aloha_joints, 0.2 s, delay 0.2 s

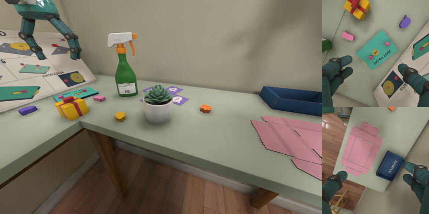R joints 116 111 -60 119 119 -107 39, 364 -376 305, 0 0 -100, 100 3 0, 100, tips 0 -59 146, 12 58 146, -12 58 147. L joints 127 70 -102 83 -70 78 127, 588 277 150, 0 0 -100, -4 100 0, 80, tips 0 49 146, 12 -48 147, -12 -48 147. Torso joints 379. Base. Head -6 31. Camera 184 -9 185, 85 -8 -52, -10 -100 0
[2.217, 1.222, -1.788, 1.450, -1.227, 1.365, 2.225, 0.64, 0.000, 0.049, 0.146, 0.012, -0.048, 0.147, -0.012, -0.048, 0.147, 2.024, 1.946, -1.048, 2.071, 2.070, -1.859, 0.678, 0.80, 0.000, -0.059, 0.146, 0.012, 0.058, 0.146, -0.012, 0.058, 0.147, 0.379, 0.000, 0.000, 0.000, -0.098, 0.549]

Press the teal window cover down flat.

done
